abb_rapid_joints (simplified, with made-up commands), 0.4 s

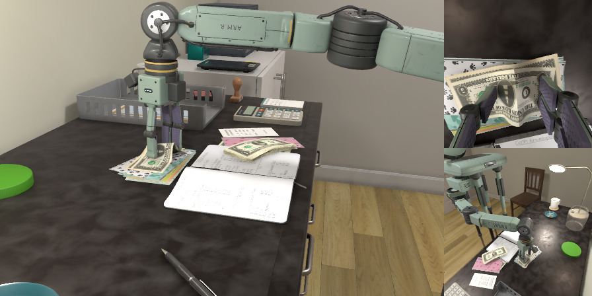R joints -68 97 -94 40 -82 92 29, 251 698 31, 0 0 -100, 98 -20 0, 55. Torso joints 548. Camera -564 326 336, 91 27 -33, 30 -95 3
MoveAbsJ [-67.9,96.9,-94.5,40.2,-82.4,92.3,29.4], v10, fine, tool0;
g_MoveTo 54.7;
Set_torso [548.1];

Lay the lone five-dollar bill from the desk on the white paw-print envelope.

MoveAbsJ [-68.2,97.9,-94.1,39.4,-82.0,93.3,29.0], v10, fine, tool0;
g_MoveTo 90.3;
